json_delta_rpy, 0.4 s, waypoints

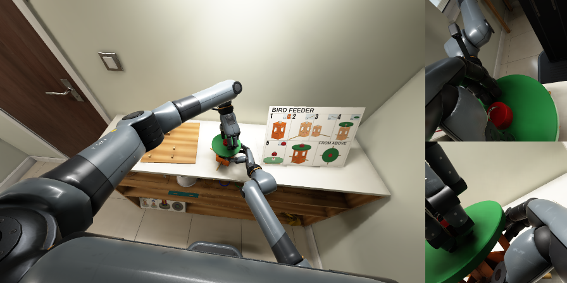R 548 -33 81, 37 84 -39, 92 -40 1, 65, tips 17 6 124, 27 87 125, 6 88 124, -16 82 121. L 560 -3 148, 0 0 -100, 85 53 0, 51, tips 17 -13 123, 27 -81 124, 6 -81 124, -13 -40 64. Head 7 52. Camera 124 9 692, 62 8 -78, 12 -99 0

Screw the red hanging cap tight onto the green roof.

{"right": {"position": {"x": -0.1, "y": 0.4, "z": -1.8}, "rotation": {"roll": 0.0, "pitch": 0.2, "yaw": 0.3}, "grip": 0.53, "thumb": {"thumb_x": -0.8, "thumb_y": 19.0, "thumb_z": -1.0}, "index": {"index_x": 1.0, "index_y": -9.8, "index_z": -0.1}, "middle": {"middle_x": 0.0, "middle_y": -7.9, "middle_z": -0.5}, "ring": {"ring_x": 0.0, "ring_y": -2.5, "ring_z": -0.1}}, "left": {"position": {"x": 0.4, "y": 0.1, "z": -2.7}, "rotation": {"roll": 0.0, "pitch": 0.1, "yaw": 0.0}, "grip": 0.38, "thumb": {"thumb_x": 0.9, "thumb_y": -13.6, "thumb_z": -1.5}, "index": {"index_x": -0.3, "index_y": 4.6, "index_z": 0.0}, "middle": {"middle_x": 0.0, "middle_y": 4.0, "middle_z": -0.6}, "ring": {"ring_x": 0.1, "ring_y": 0.0, "ring_z": 0.5}}}
